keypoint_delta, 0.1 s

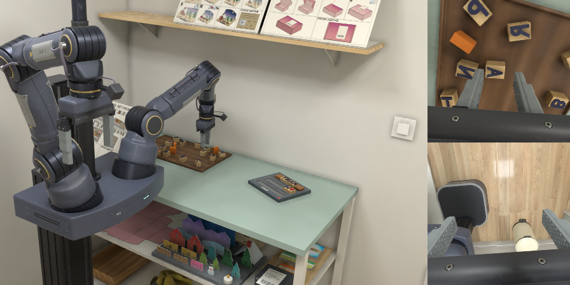R -249 391 944, 0 100 0, -51 0 -86, 110. L -3 823 2118, 0 100 0, -41 0 -91, 38. Base. Camera 892, 2 36 93, 100 -5 0

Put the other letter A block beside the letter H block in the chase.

R500500500 L496505503500500501500500502 B500500500
